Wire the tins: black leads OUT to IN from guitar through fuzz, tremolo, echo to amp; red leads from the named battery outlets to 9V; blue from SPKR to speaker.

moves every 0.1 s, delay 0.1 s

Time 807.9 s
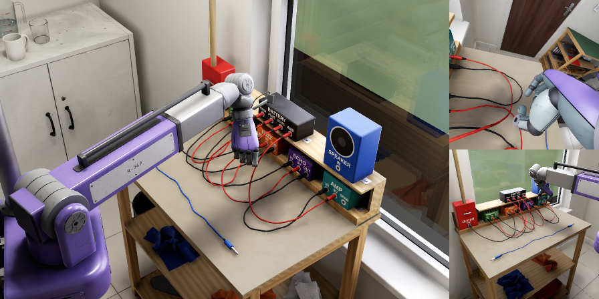C538 R519765579512598517502517401006t517530604i518566605m506536585r491532576l481533568e492713580

R476521457500520501500l501500502
R477527460499519502500
R477531461499519503500l501500501
R477532462499519503500
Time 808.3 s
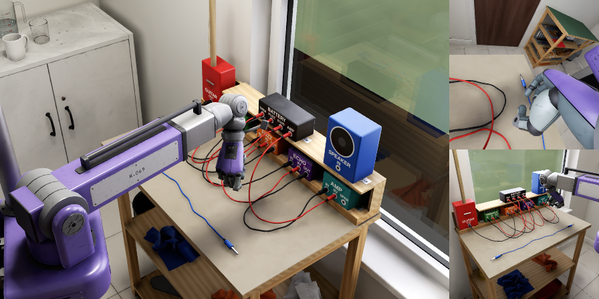C538 R510773562516598514475517405006t517529604i518566605m506536587r492531578l482533570e487720565

R478533463499519504500
R479533465498519505500l500500501
R482530468497517506500
R487526474497513506500
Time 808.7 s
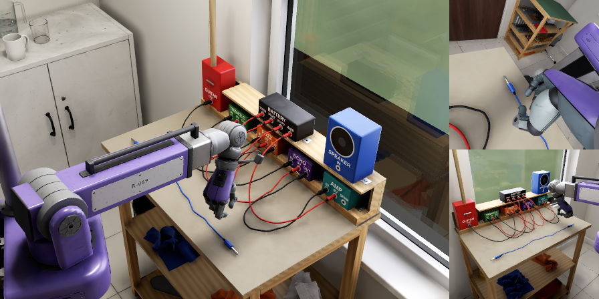C538 R501787547514599508450514415006t517529604i518566605m506536587r492531578l482533570e485731553

R495522482497509506500
R502518488497505505500
R503510494
hold
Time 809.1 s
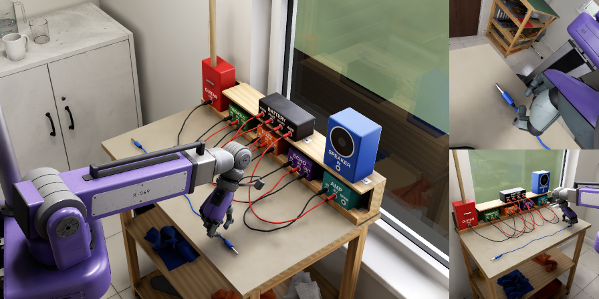C538 R498797539507600502438506422006t517529604i518566605m506536587r492531578l482533571e489740547

R500499499500500500500
hold
hold
R502502498500501500500
R505506497500502500500
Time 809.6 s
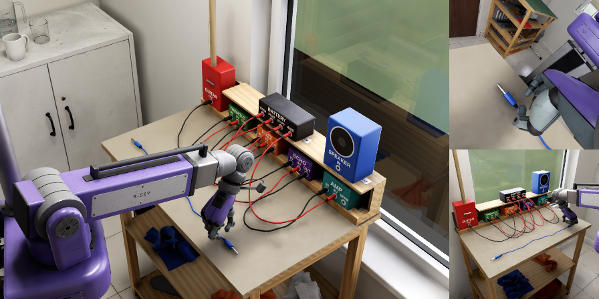C538 R498798538506600502437505422006t517529604i518566605m506536587r492531578l482533571e490741547

R506509497
R505511496
R502511496
R501511497
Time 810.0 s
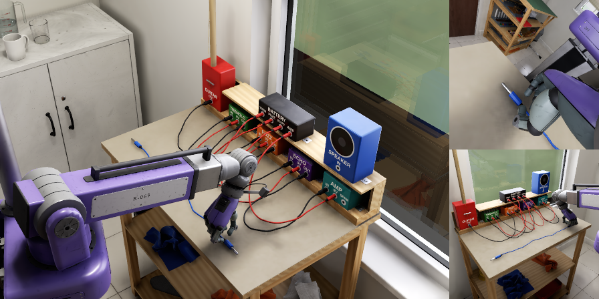C538 R500802537506600501436505423006t517529604i518566605m506536587r492531578l482533571e492744546

R501510499
R501508499
R500504499
hold
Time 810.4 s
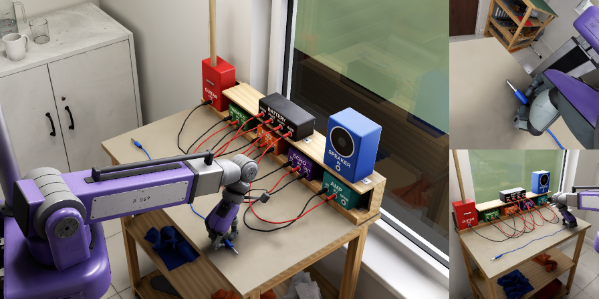C538 R501806537506600501436505423006t517529604i518566604m506536587r492531578l482533571e493748546

Rt500502500i500500502
Rt500505500i500497501
hold
Ri500496500
Rt500502499i500496500
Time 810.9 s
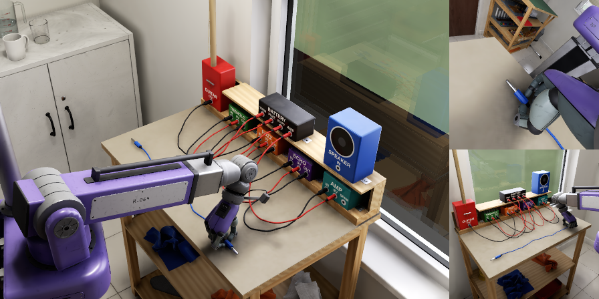C538 R500806537506600501436505423001t517533604i518563604m506536587r492531578l482533571e493748546

Rt500499500i500499501
Rt500499498i500499500m500500499r500500499l501500499
Rt500502498i500498499m500498496r500499496l501499496
Rl502499496
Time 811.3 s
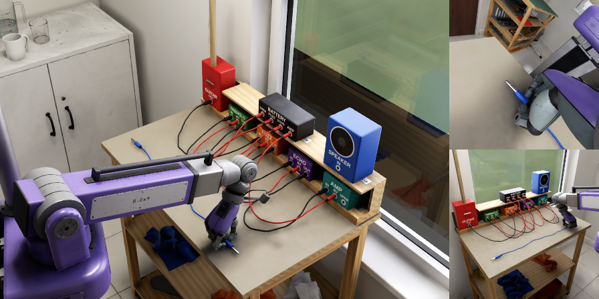C538 R501806537506600501436505423001t517533604i519561603m506536586r492531578l482532570e492748546

Rt500504499i500497500m500498496r500499496l502499496
Rm500498496r500499496l501499496
Rm500498496r500499496l501499496
Rt501503499i501497499m500499496r500499496l501499496
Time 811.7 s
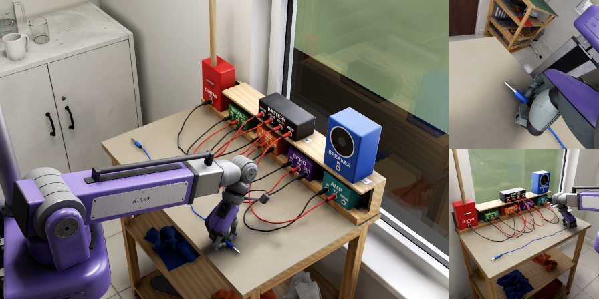C538 R501806537506600501436505423000t517535603i519560603m507534582r492530574l483531565e493748546

Rt501503499i501496499m500499496r500499496l501500497
Rm500499496r500499496
R500501499
Rm500500497r500500496l500500499
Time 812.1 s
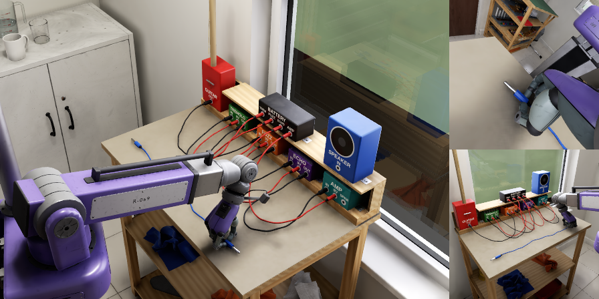C538 R501806537506600501436505423000t518535604i519560603m507532576r492529569l484531560e492748546

hold
R500500499t501509495i501491495m500501499r500501498l500500501
R500498499t502517489i503484489
R500495499t503524484i505479483m500501499r500500498l501501501
R500491499m500500498r500500496l501501499
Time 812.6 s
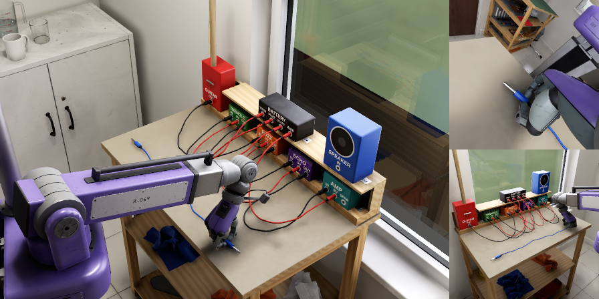C538 R501806537506600501436505423000t518536603i519559603m507533574r492530568l483530560e492748546

R498486501501499500500t504524484i505479483m500500497l501500498
R496480503502498499500i505479484
R499477505504494497500t505524483m500500498r499500497
R507479505506489495500i505480484
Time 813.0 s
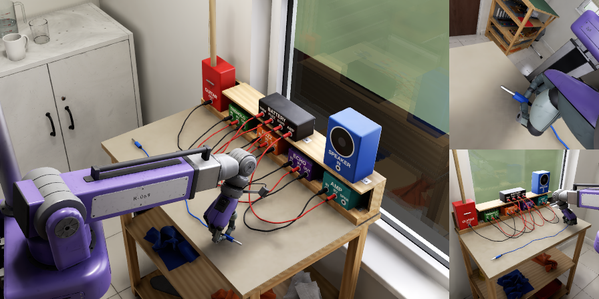C538 R500799538507600503438507422000t516536604i519557602m507533571r492529565l483531557e491743546

R516484504508486493500
R523489503510485493500
R527492503511484493500t506525481r500500498
R529495503511484494500
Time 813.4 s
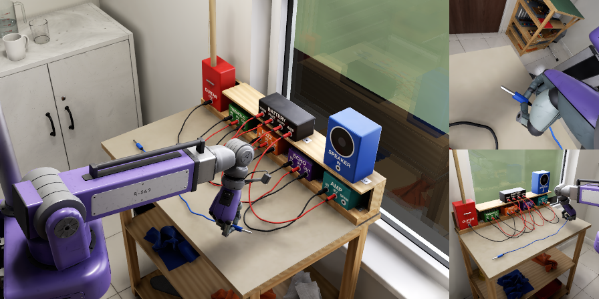C538 R507793541513598518455522413000t516537604i519557603m507533570r492529565l483531557e489735544

R530496503511484494500
R530497503512484495500
R530498502512484495500
R531499503513484496500
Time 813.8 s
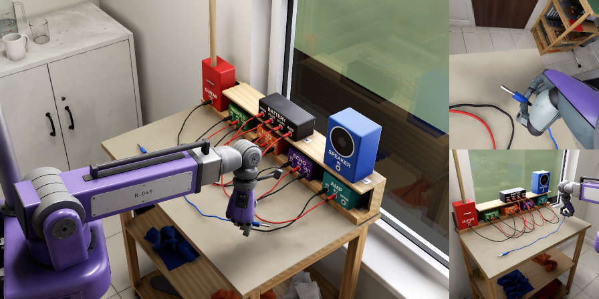C538 R519792543514592536477538410000t516537604i519558603m507533570r492529564l483531557e493732539

R531499503513484497500
R531499503513484497500
R531499503513484498500
R531499503513484499500
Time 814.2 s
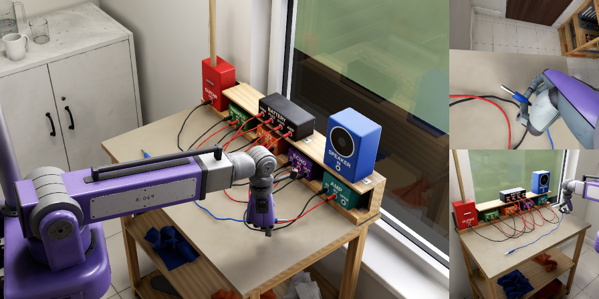C538 R532791546507584554499554416000t516537604i519558603m507533570r492529564l483531557e501732532

R532499503513484500500
R532499503513484501500
R532499503512484502500
R531499503512484502500
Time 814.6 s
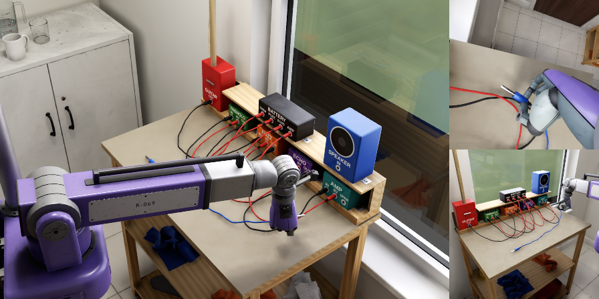C538 R544791548491573568516568429000t516537604i519558603m507533570r492529564l483531557e515733525

R531499503512484503500
R531499503513484504500
R531499504512485504500
R528501505511486505500
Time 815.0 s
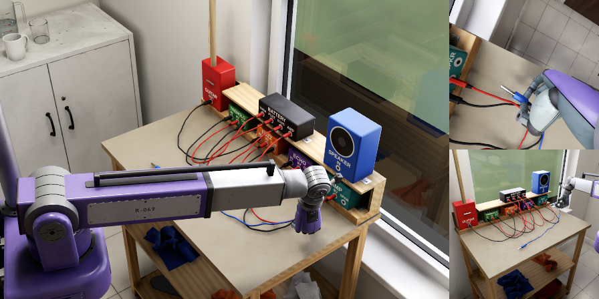C538 R556790550471560575527580446000t516537604i519558603m507533570r492529564l483531557e533735520

R524503507508489504500t506525480i505480485
R519506509505493503500
R512506507503496501500
R504503503
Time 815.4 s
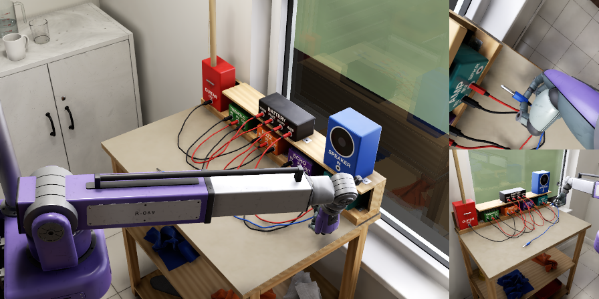C538 R566792553458550576529586459000t517537604i519558603m507533570r492529564l483531557e550739519

R500500500
hold
hold
R503499502500499501500
R508499505501498502500
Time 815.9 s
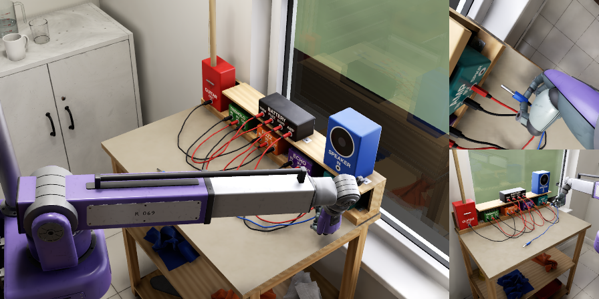C538 R566793554457550576529587460000t517537604i519558603m507533570r492529564l483531557e552740520

R512499507501497502500
R513500508501497501500
R512500508501498501500
R510499506
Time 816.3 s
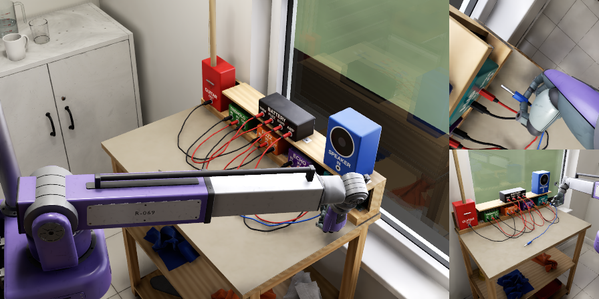C538 R570793557453548574529588461000t517537604i519558603m507533570r492529564l483531557e558741522

R508498504
R506499503500500500500
R504499503
R504499503
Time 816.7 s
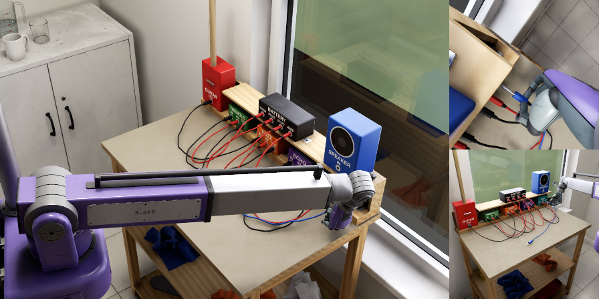C538 R574793559452547574528588462000t517537604i519558603m507533570r492529564l483531557e563741524

hold
hold
hold
hold
hold
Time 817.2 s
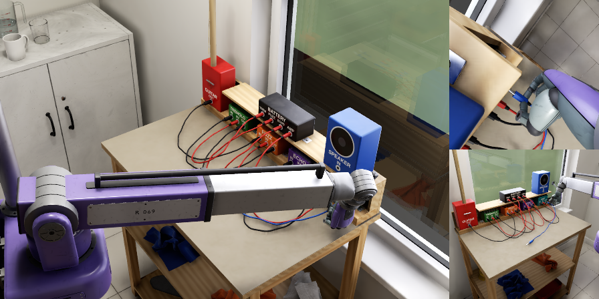C538 R575793560452547574528588462000t517537604i519558603m507533570r492529564l483531557e564741525

R502499501
R505499503
R507499505501501499500
R508498506501502499500
R508498506500503500500
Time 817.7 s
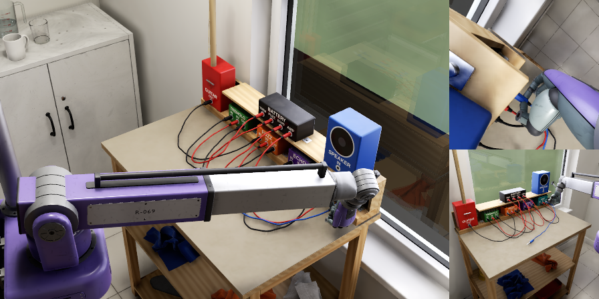C538 R577793561453547575528588462000t517537604i519558603m507533570r492529564l483531557e566742526

R508499506
R508499505499502501500
R508499506
R507499505499501501500
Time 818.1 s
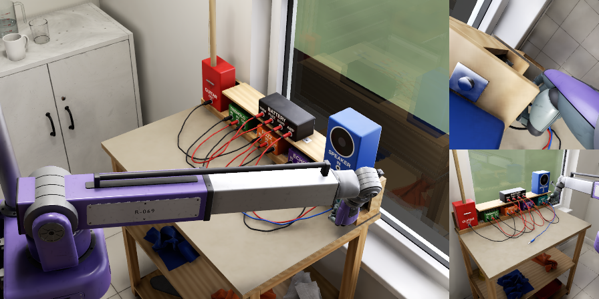C538 R580793563455547576526588461000t516537604i519558603m507533570r492529564l483531557e568742528

R506499504
R504499504
R504499504t508525480
hold
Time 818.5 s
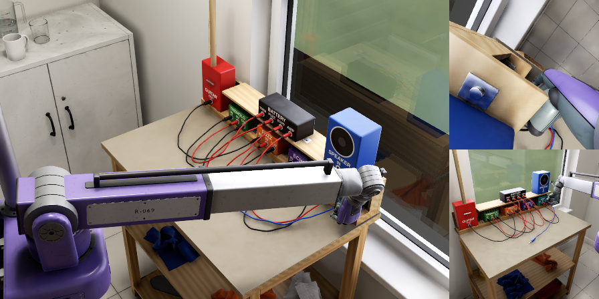C538 R582793564456547576525588460000t515537604i519558604m507533570r492529564l483531557e570742529

Rt506523482i506478482
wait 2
R503499503t504513492i503488492r500500499l500501500
R502499502t501500500i500501500r500501500l499500500
Rt501499500r499500500l500500501
R501500501r500499500l501500500
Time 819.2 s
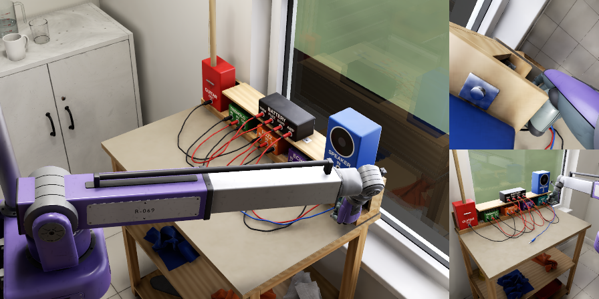C538 R582793565456547576525588460000t514537605i519560604m507533570r492529564l482531557e570741529

R498500499t501499499i500499500r500499500l501500500
R496499497t501498500i500500499
R496498495t500495499i499504500m500500501l500500501
R495497493t501495499m500502505r500501506l500499505
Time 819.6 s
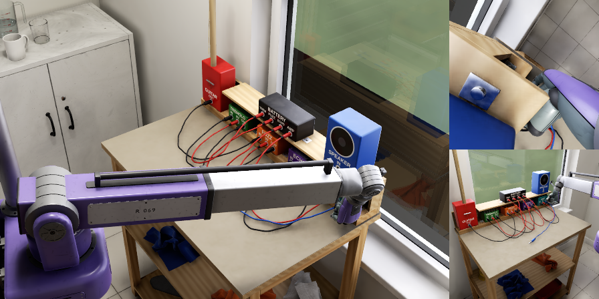C538 R582793564455547576525588460000t515534605i518561604m507533570r492529565l483531557e570741529

R495496491t502496500m500502510l500501509
R496495488i500502501m500500509r499501504l500501507
R495493482500498500500m500502509r499502505l500501504
R492489478499497499500m499502505r499502505l500500505
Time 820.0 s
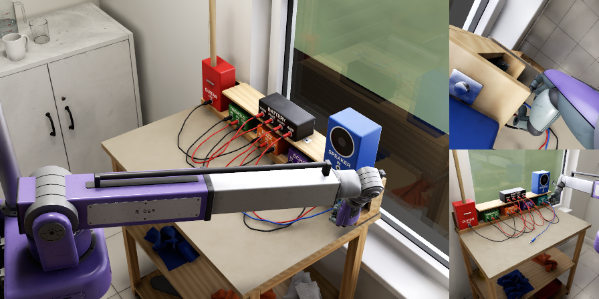C538 R580792560455547576525588460004t517530604i518565605m507534580r492530571l482531564e568740526

R486483481497493498500m499502504
R480477487496490497500m500501503r500501503l500500504
R474470492494486495500r500500502l500501502
R470466495494484495500m500501502l500501502
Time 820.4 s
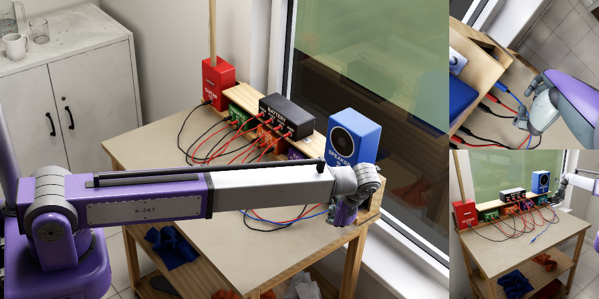C538 R574785553449552569532585459006t517530604i518566605m506536585r491532576l482531568e564734522

R468464497494483494500r500500501
R467466499494483494500m500500501l500501502
R466471503494483493500m500500501
R466476509495483493500
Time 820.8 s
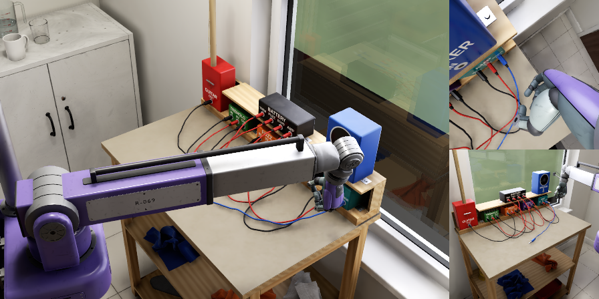C538 R560771552440563550549578461006t517530604i518566605m506536586r491532578l482532570e552720527

R466483516496483493500
R465490522496483493500
R464495527496483492500
R463497530497483492500
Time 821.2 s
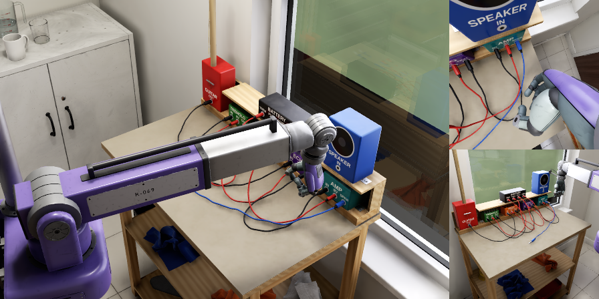C538 R546766558438572531566569471006t517530604i518566605m506536587r492532578l481532571e536712536

R463498531498483492500
R463499531498483492500
R463499531498483492500
R463499531499483491500
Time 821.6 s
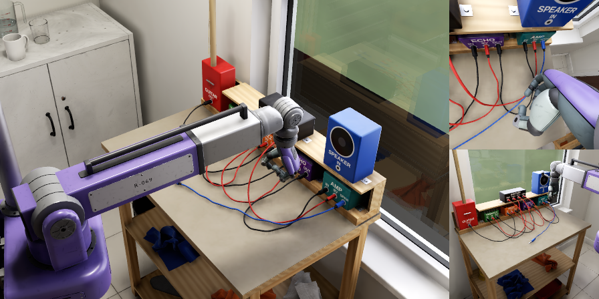C538 R532766571442580513579560485006t517530604i518566605m506536587r492532578l481532571e519711550

R463499531500484491500
R463499531501484491500
R464499530501483492500
R464498530502483492500
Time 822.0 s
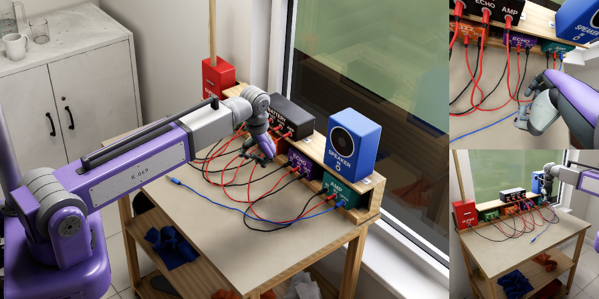C538 R517766583451587500587549505006t517530604i518566605m506536587r492532578l481532571e500711561

R463498530502483492500
R463497529503484492500
R464496526503485493500
R467494521503487494500
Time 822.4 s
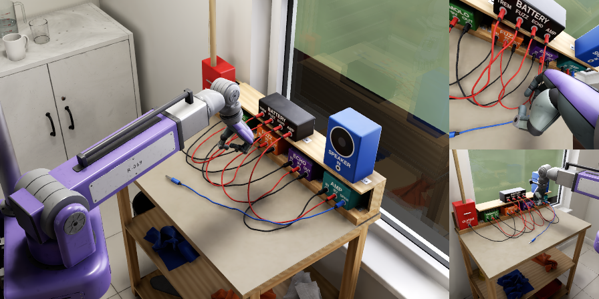C538 R502766596463592492588538527006t517530604i518566605m506536587r492532578l481532571e483711569

R473494516502490495500
R481494511502494497500
R490496505
R496498501501499500500
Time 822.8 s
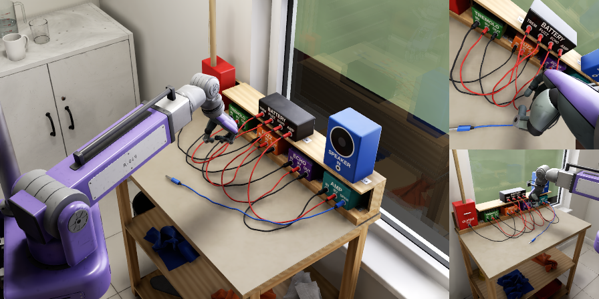C538 R493764602470595489586532539006t517530604i518566605m506536587r492532578l481532571e471710573

hold
hold
hold
B500496500
B501483500
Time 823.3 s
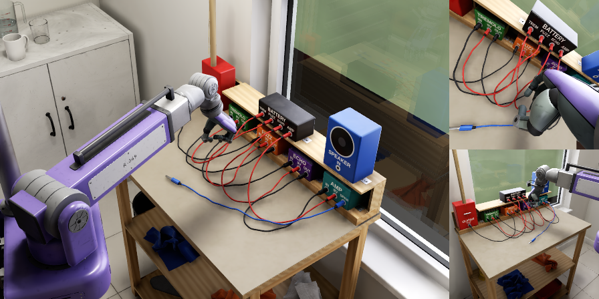C538 R492764602470595490586532540006t517530604i518566605m506536587r492532578l481532571e470710573

B502467500
B503455500
B503452500
R500500500 B502458500
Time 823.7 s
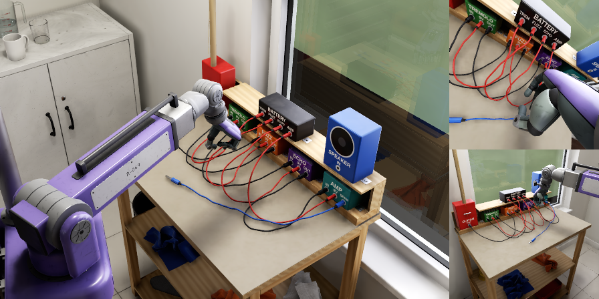C538 R496764590470595490586532539006t517530604i518566605m506536587r492532578l481532571e474709561

B501470500
B501486499
hold
hold
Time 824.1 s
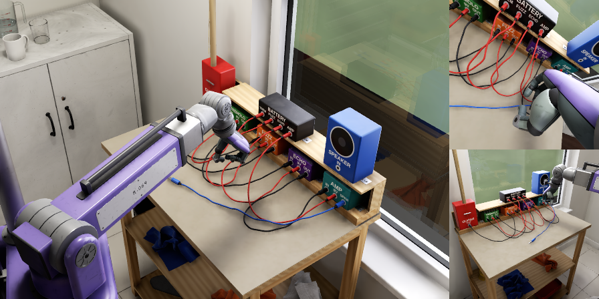C538 R501764577470595490586532539006t517530604i518566605m506536587r492532578l481532571e479710549

hold
hold
hold
hold
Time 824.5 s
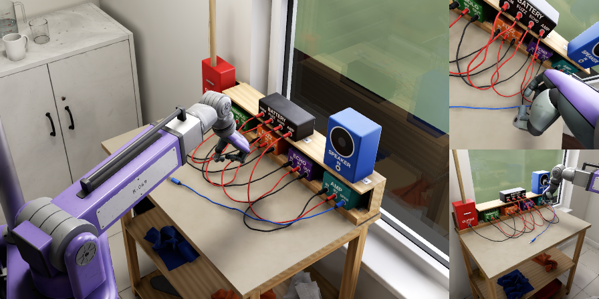C538 R501764578470595490586532539006t517530604i518566605m506536587r492532578l481532571e479710549

hold
R492502504501498499500
R482505509501495498500
R470508516502491496500
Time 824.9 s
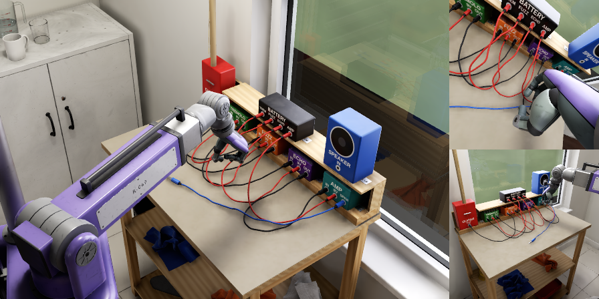C538 R499765580471595490586531541006t517530604i518566605m506536587r492532578l481532571e478710549

R461511521504487494500
R455514525505484493500
R453516527505483493500
R454518527506483493500
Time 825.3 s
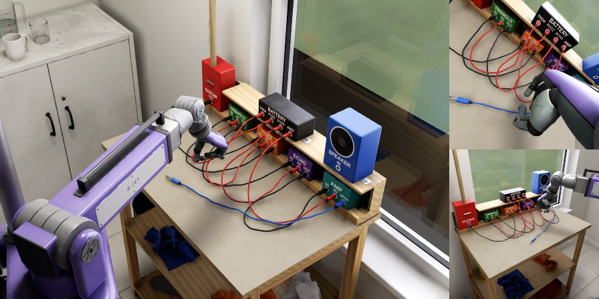C538 R484770589481598490579521558006t517530604i518566605m506536587r492532578l481532571e464715552

R458522525507483494500
R469531521508483494500
R480539516507483495500
R490543510507485496500
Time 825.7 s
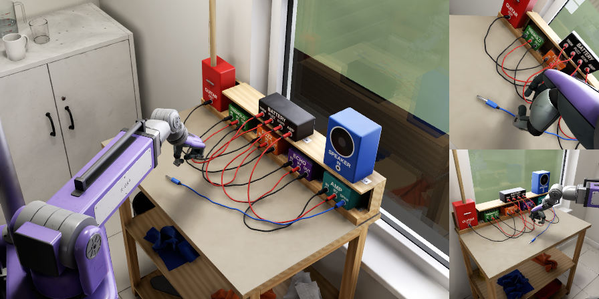C538 R469781599492600495564509577006t517530604i518566605m506536587r492532578l481532571e449725554

R495542505506487497500
R495533499505491498500
R493522497503495499500
R494510496
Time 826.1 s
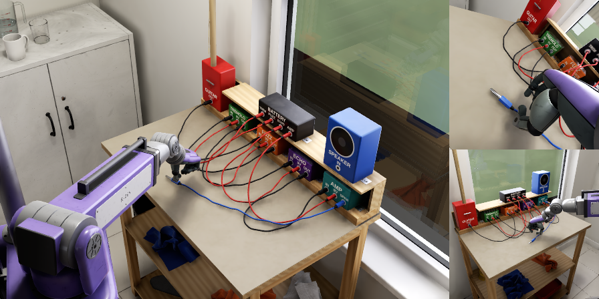C538 R466796601497600501550501586006t517530604i518566605m506536587r492532578l481532571e448740552

hold
R500500499
hold
hold
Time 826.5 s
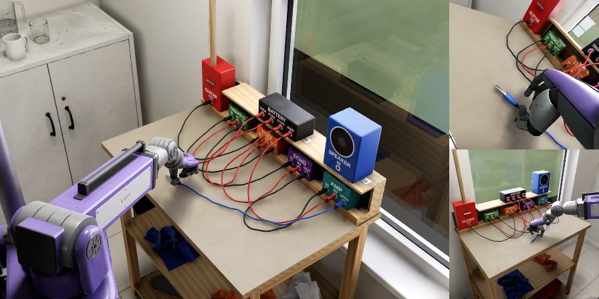C538 R465798600497600502550500587006t517530604i518566605m506536587r492532578l481532571e447742551

hold
R498501501500501500500
R496504502500502500500
R494508503
R495511502
